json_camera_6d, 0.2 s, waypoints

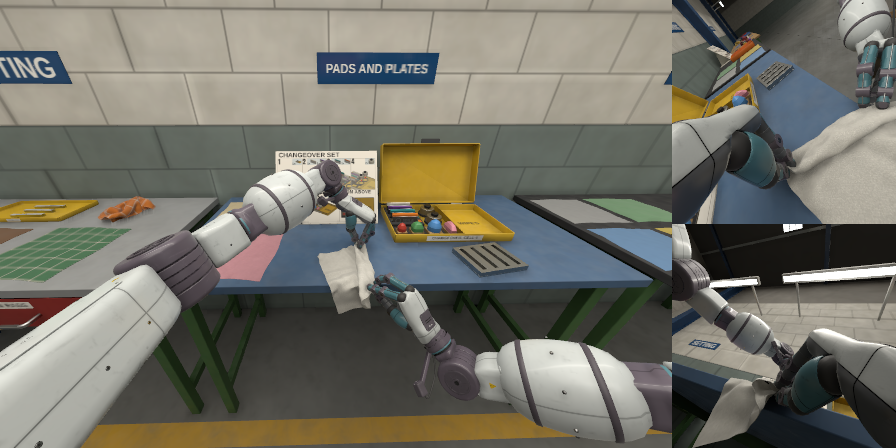R 109 177 613, -63 -24 74, -10 -92 -39, 0, tips 20 50 153, 33 65 156, 7 66 154. L 79 62 770, 0 87 49, -100 0 1, 0, tips 18 -53 153, 33 -59 154, 7 -63 155. Base. Camera 1301, 0 -88 -48
{"right": {"position": [0.109, 0.177, 0.613], "rotation": [-0.767, 0.321, -0.556, -0.104, -0.917, -0.386], "gripper": 0.000, "thumb": [0.020, 0.050, 0.153], "index": [0.033, 0.065, 0.156], "middle": [0.007, 0.066, 0.154]}, "left": {"position": [0.079, 0.062, 0.770], "rotation": [-0.008, 0.486, -0.874, -1.000, -0.003, 0.008], "gripper": 0.000, "thumb": [0.018, -0.053, 0.153], "index": [0.033, -0.059, 0.154], "middle": [0.007, -0.063, 0.155]}, "base": [0.000, 0.000, 0.000]}

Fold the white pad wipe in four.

{"right": {"position": [0.109, 0.176, 0.612], "rotation": [-0.767, 0.319, -0.557, -0.103, -0.917, -0.384], "gripper": 0.000, "thumb": [0.024, 0.072, 0.144], "index": [0.029, 0.046, 0.148], "middle": [0.007, 0.059, 0.150]}, "left": {"position": [0.079, 0.062, 0.770], "rotation": [-0.009, 0.486, -0.874, -1.000, -0.003, 0.009], "gripper": 0.000, "thumb": [0.025, -0.079, 0.142], "index": [0.028, -0.043, 0.147], "middle": [0.007, -0.052, 0.150]}, "base": [0.000, 0.000, 0.000]}
